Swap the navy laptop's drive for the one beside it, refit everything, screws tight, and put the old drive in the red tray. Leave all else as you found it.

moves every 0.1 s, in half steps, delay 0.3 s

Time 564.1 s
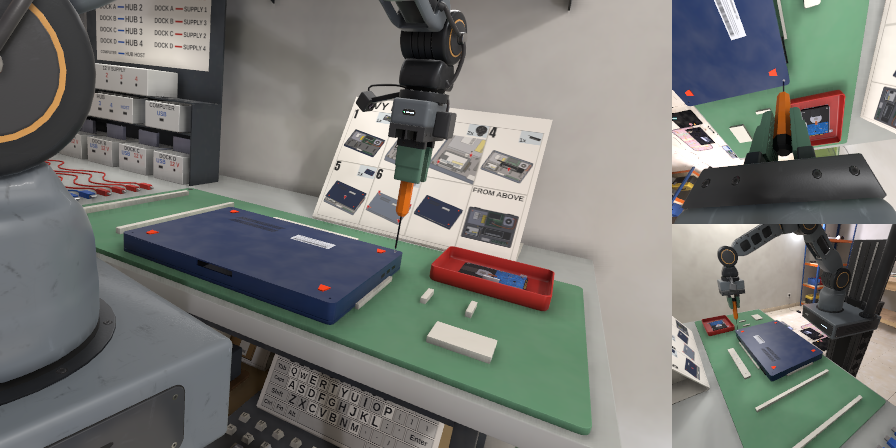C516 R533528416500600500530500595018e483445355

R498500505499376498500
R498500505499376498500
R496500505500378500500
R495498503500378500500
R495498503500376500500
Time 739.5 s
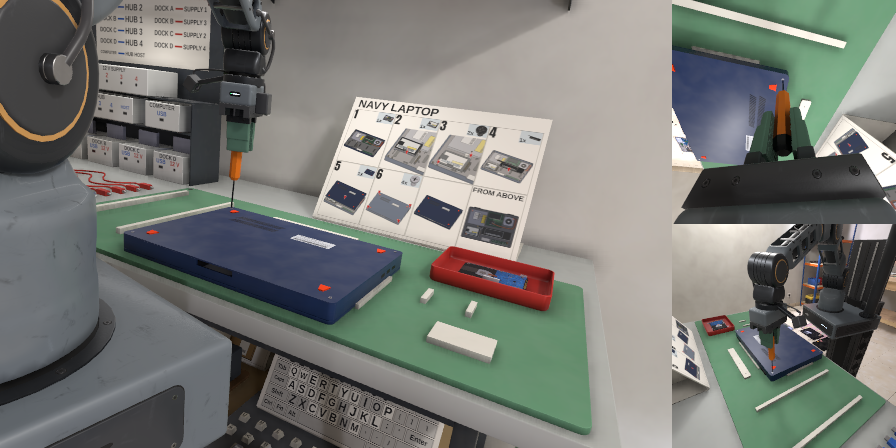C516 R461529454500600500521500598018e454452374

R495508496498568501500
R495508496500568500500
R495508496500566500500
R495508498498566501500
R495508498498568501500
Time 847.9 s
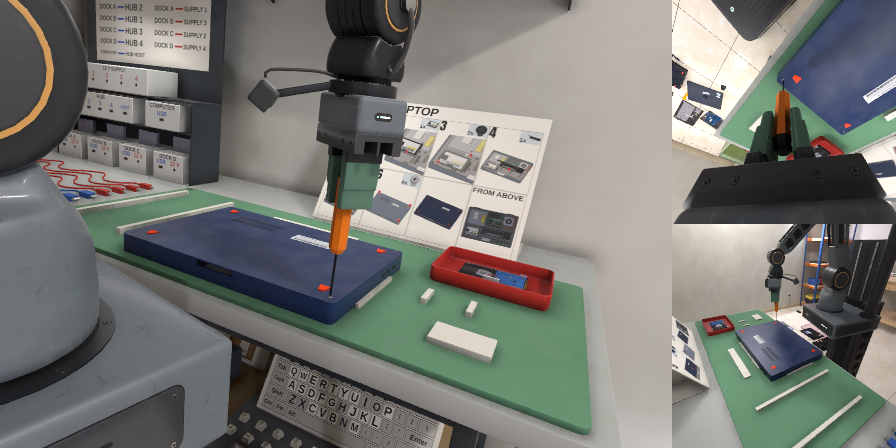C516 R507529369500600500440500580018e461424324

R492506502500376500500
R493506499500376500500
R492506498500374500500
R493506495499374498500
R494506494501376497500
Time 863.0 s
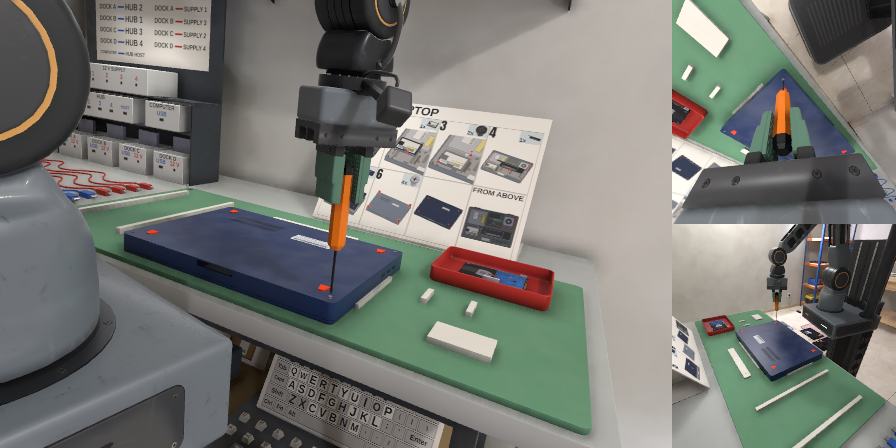C516 R505528370500600500408500460018e459424323

R507500496500624500500
R507500496500616500500
R503504496500574500500
R501508497500520500500
R498506501500454500500
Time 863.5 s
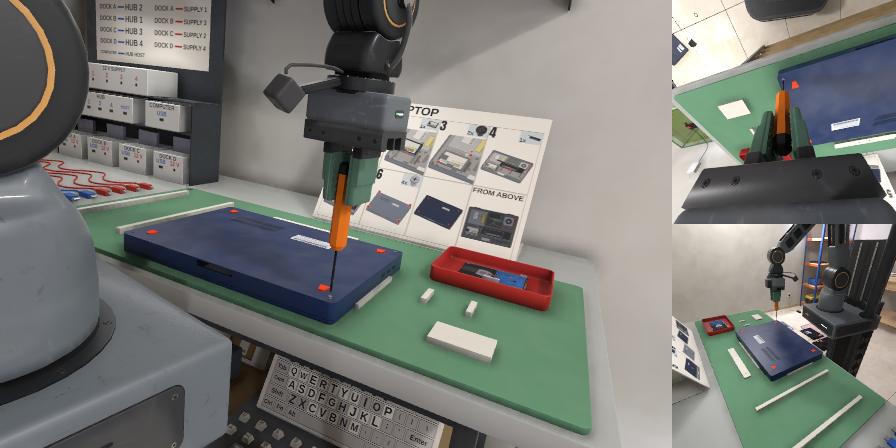C516 R507528369500600500431500573018e460424323

R496504505500404500500
R494504506499380498500
R491506505499376498500
R492506502500376500500
R493506499500374500500
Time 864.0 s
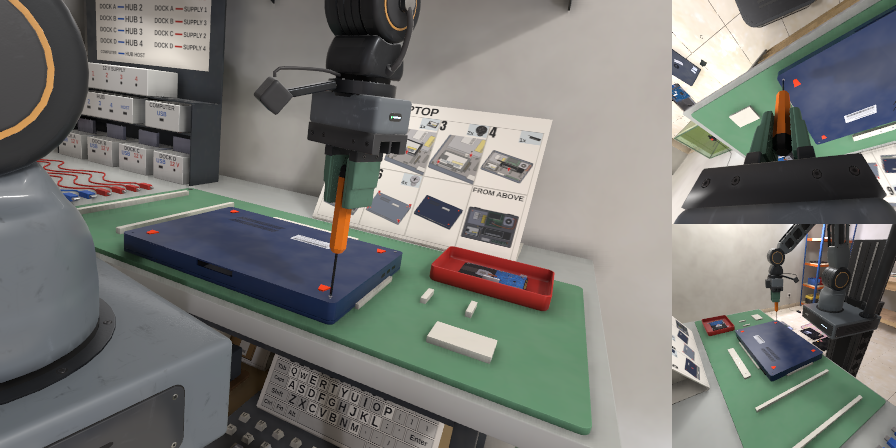C516 R507528369500600500417500555018e460424324

R492506498500374500500
R493506495499374498500
R494506494499374498500
R496506493499376498500
R498506492499376498500
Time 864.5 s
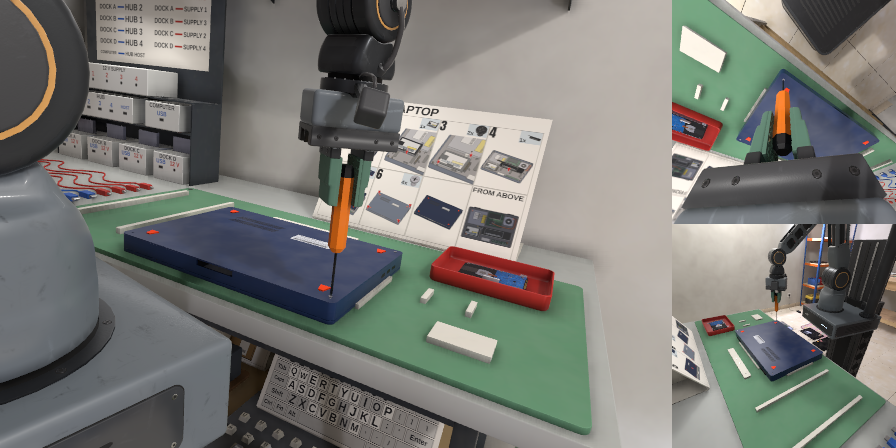C516 R505528370500600500414500449018e459424323

R500506491499374498500
R501506490499374498500
R502506492499382498500
R503502494499424498500
R502500499
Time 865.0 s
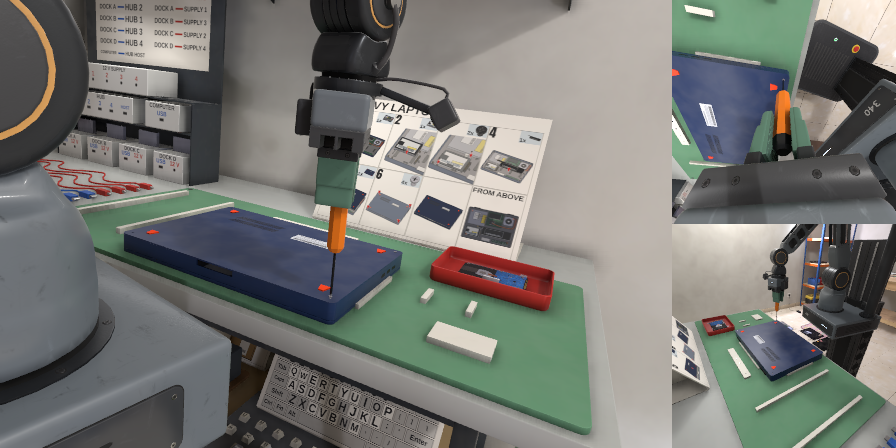C516 R504528368500600500508500400018e458424322

R502496499500494500500
R500494500
R500494500
R500492500
R500490500
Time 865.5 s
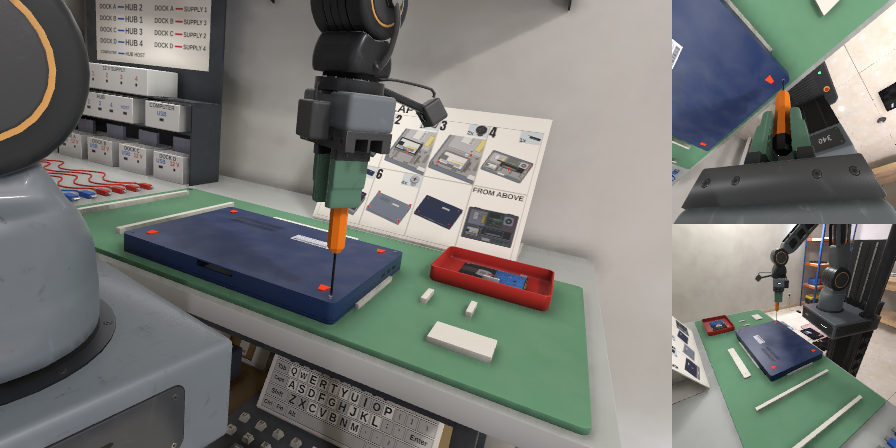C516 R504528367500600500551500414018e458424321

R500488500
R500492500
hold
hold
R499500503500546500500
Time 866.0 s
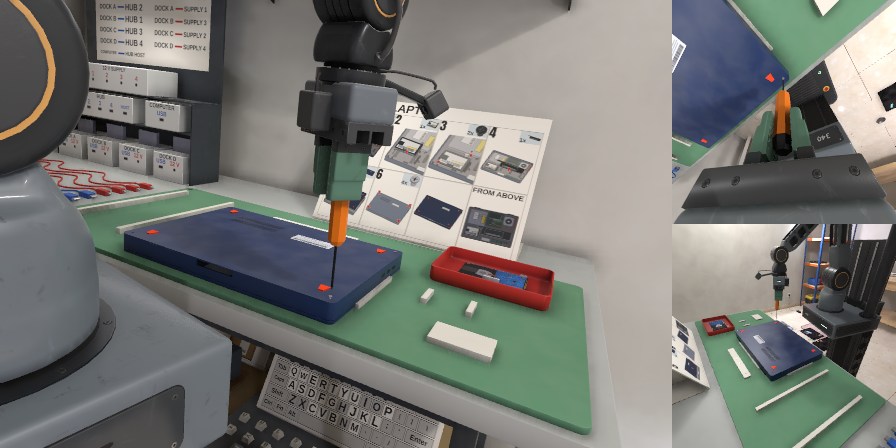C516 R504526367500600500551500414018e456423320

R499500507500594500500
R500500509500614500500
R500500509500614500500
R502500508500614500500
R504500507501614502500
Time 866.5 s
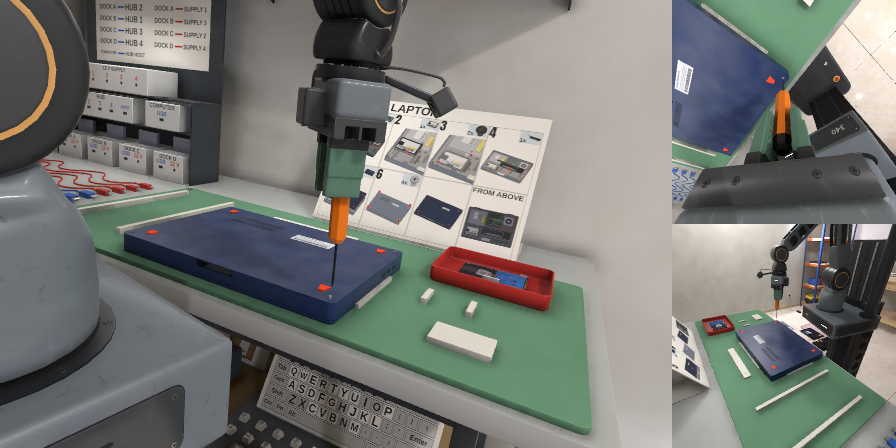C516 R504525368500600500510500401018e457424320

R505500504501614502500
R505500504500614500500
R506500503500614500500
R508500502500614500500
R509500500501614502500
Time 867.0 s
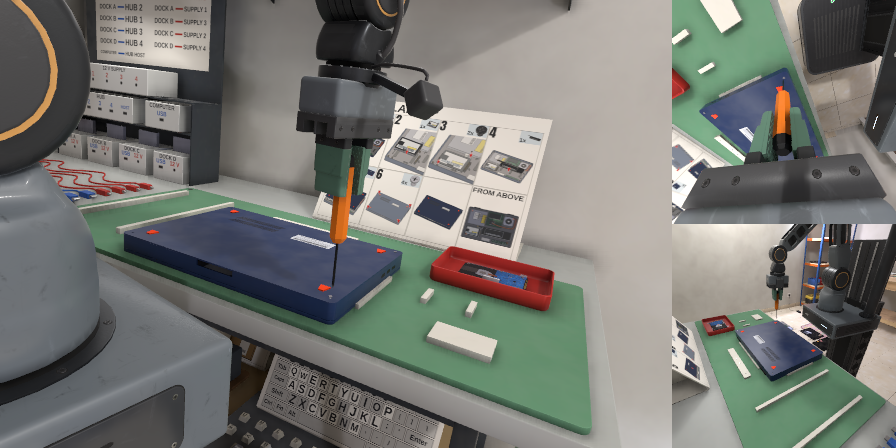C516 R505526369500600500419500441018e458424322

R506498499501614502500
R506498499500614500500
R507500496500614500500
R506500494500614500500
R505500493501616502500
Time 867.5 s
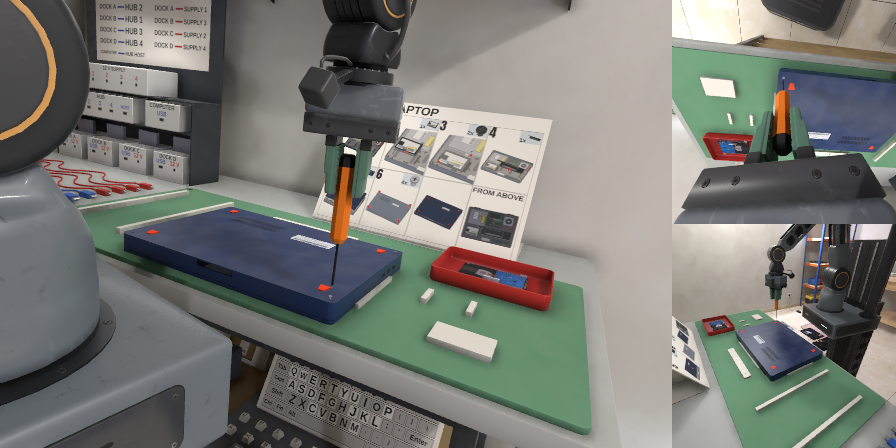C516 R507525370500600500404500530018e459424322

R502500492501616502500
R501500493500614500500
R500500491500614500500
R498500492500614500500
R496500493501614502500
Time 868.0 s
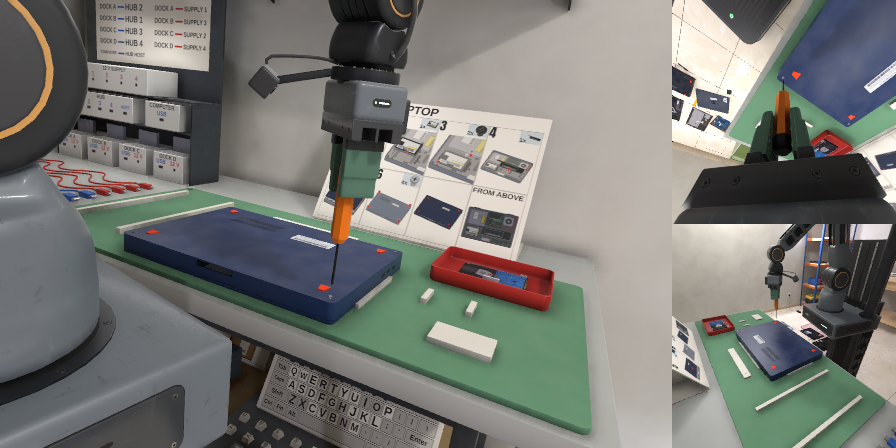C516 R508526368500600500488500599018e459424322

R495500496501614502500
R495500496500614500500
R494500497500614500500
R492498498500614500500
R492498498500614500500
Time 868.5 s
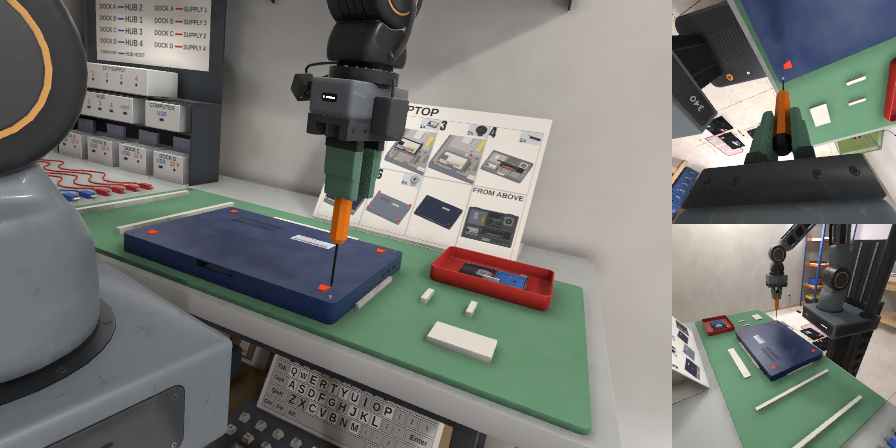C516 R507526366500600500580500561018e458424321

R494500501500614500500
R493500504501608502500
R495500503501570502500
R498500501500526500500
hold
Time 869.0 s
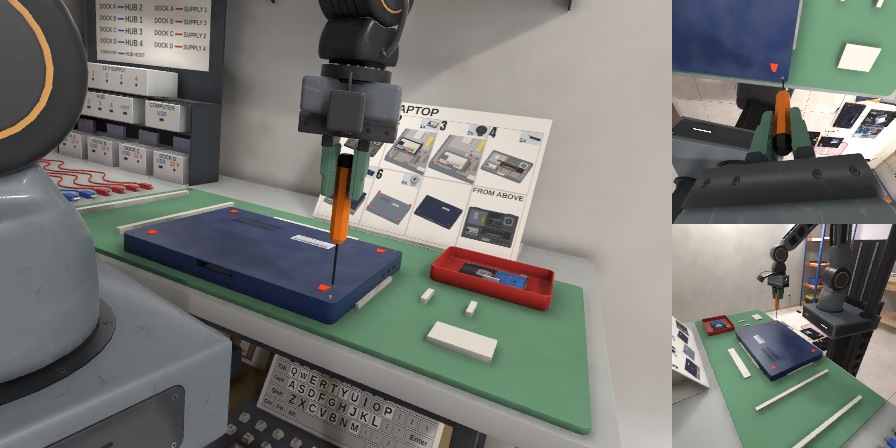C516 R505526366500600500593500463018e457423320

hold
R500500500500500500500
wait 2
R499504498
R499510498
R500512500
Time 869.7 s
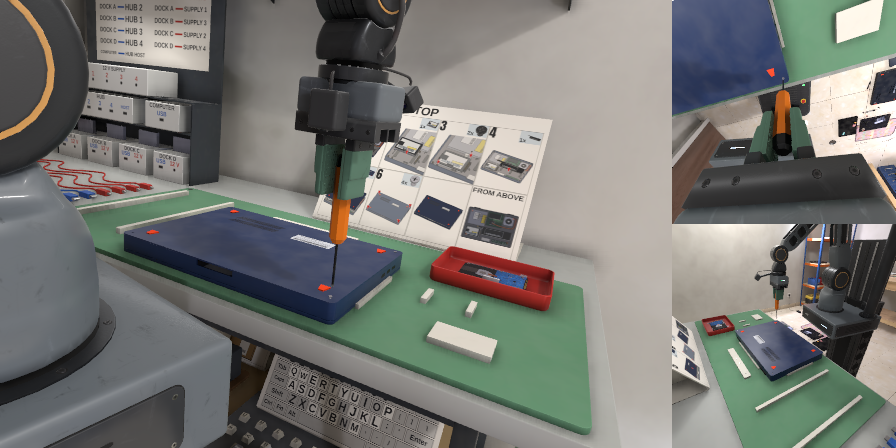C516 R505526366500600500583500444018e457423320

R500510500
R500508500
R500506500500492500500
R503504498500450500500
R505504497500406500500
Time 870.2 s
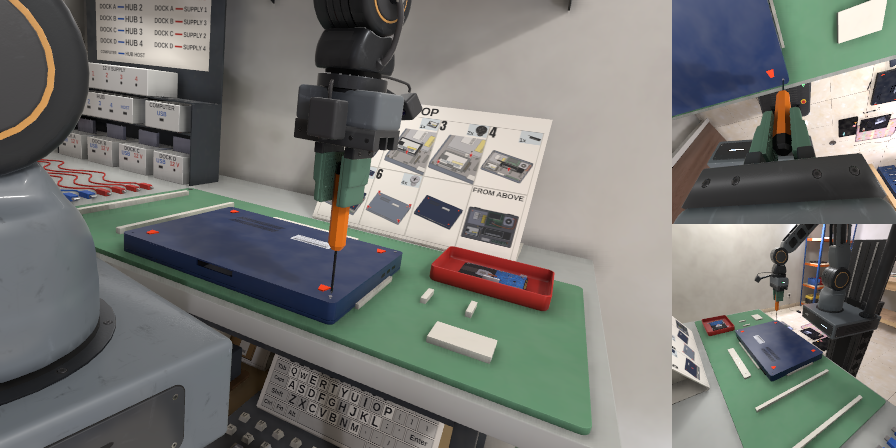C516 R505528366500600500583500444018e458424321

R508504498500382500500
R509506500500378500500
R508506502500376500500
R506506503499376498500
R507506505499376498500
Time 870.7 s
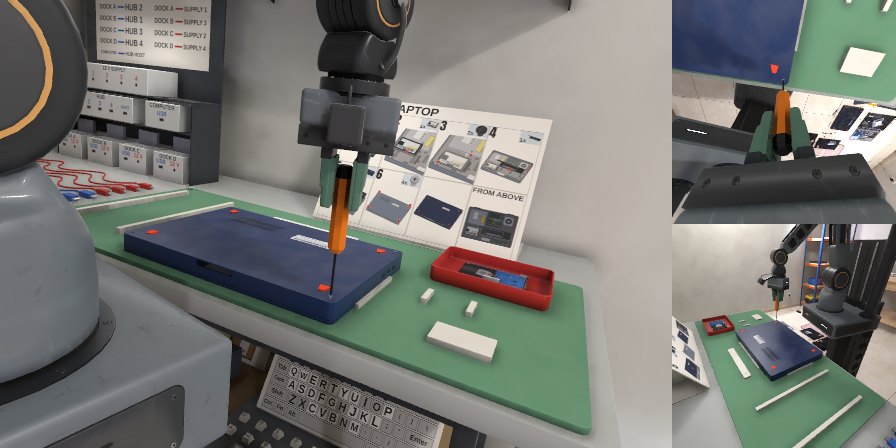C516 R506528366500600500600500508018e459424322

R506506506500376500500
R504506507500376500500
R502506508499376498500
R499506507499376498500
R498506508498376501500
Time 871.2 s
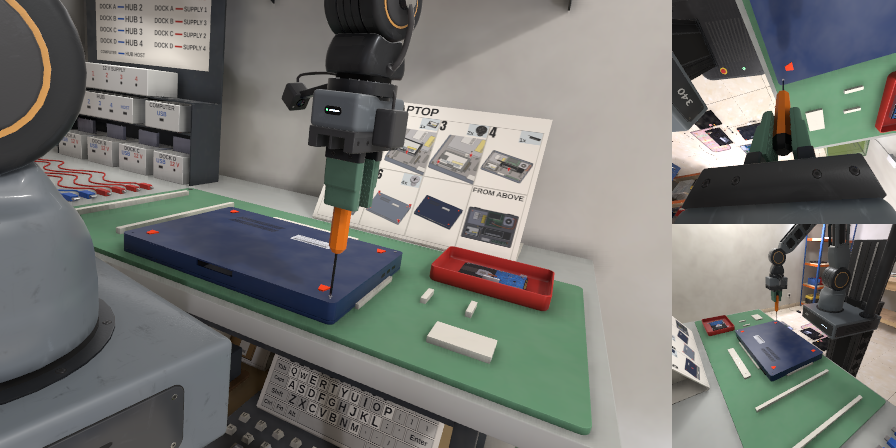C516 R508528367500600500536500593018e460424323

R497506506498374501500
R494506506499374498500
R493506504499376498500
R492506502499376498500
R492506502498376501500
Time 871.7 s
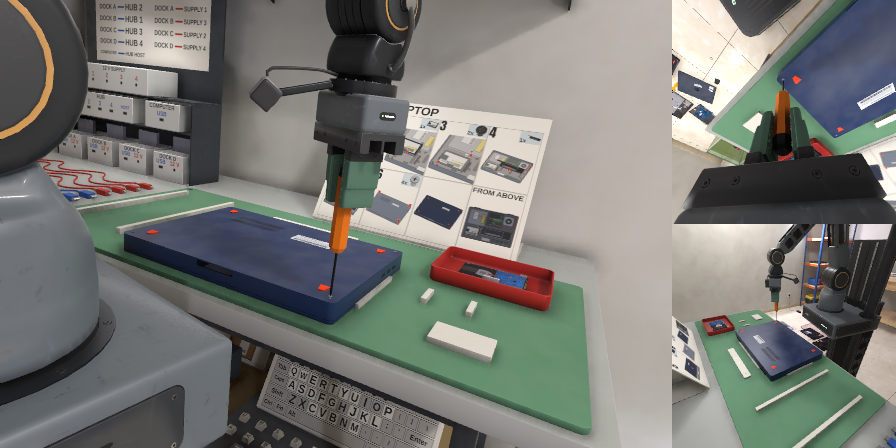C516 R507528369500600500432500573018e460424324

R493506499500376500500
R492506498500376500500
R493506495499376498500
R494506494499376498500
R495506491499376498500
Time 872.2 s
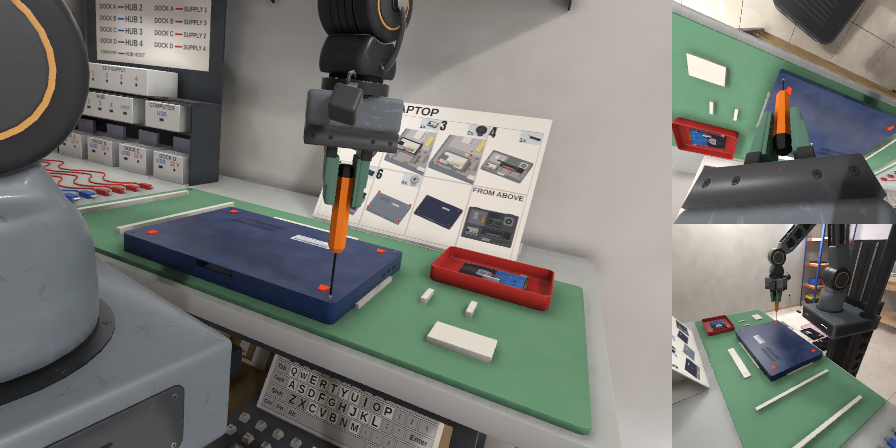C516 R505528370500600500404500471018e459424323

R497506490500376500500
R500506491499376498500
R501506493499376498500
R502504492499384498500
R502502495500424500500
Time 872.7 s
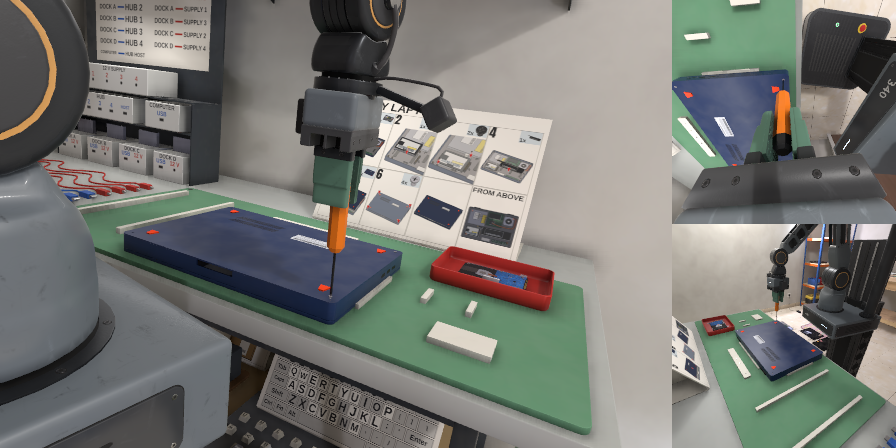C516 R504528368500600501485501401018e458424322

R501498497500470500500
R500496500
R500494500
R500494500
R502492499
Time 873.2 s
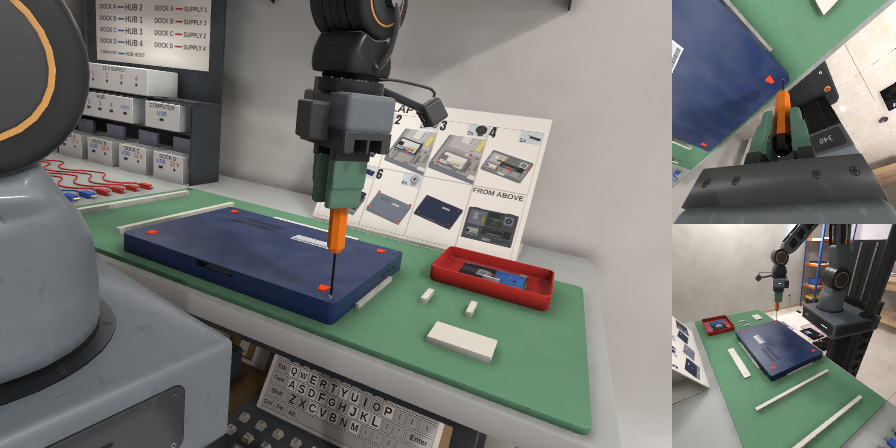C516 R504528367500600500550500413018e458424321

R500490500
R500488500
R500492500
hold
hold
